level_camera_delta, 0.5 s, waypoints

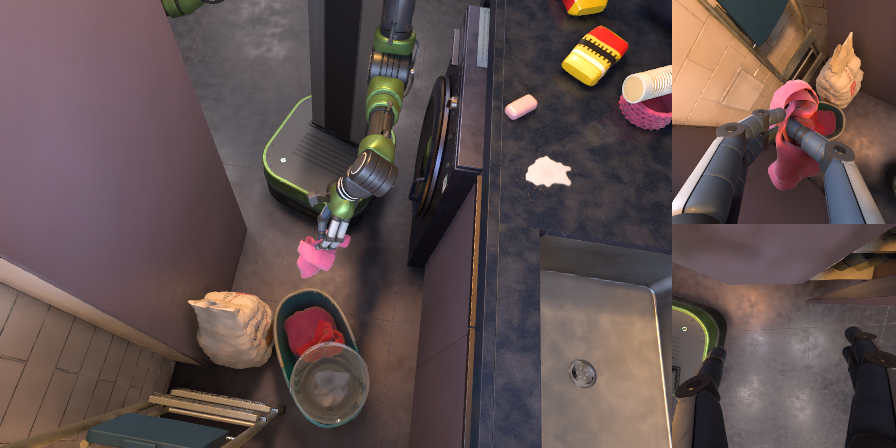R -586 1241 1026, -12 99 -10, -99 -11 10, 126, tips 0 -75 146, 12 74 147, -12 74 147. L -6 1013 398, -33 75 -57, -35 46 82, 0, tips 0 7 146, 12 -7 147, -12 -6 147. Camera 1920, 2 92 40, 100 -2 0

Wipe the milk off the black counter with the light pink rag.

R500500500 L576451514504456518500t500471482i500524487m500524486
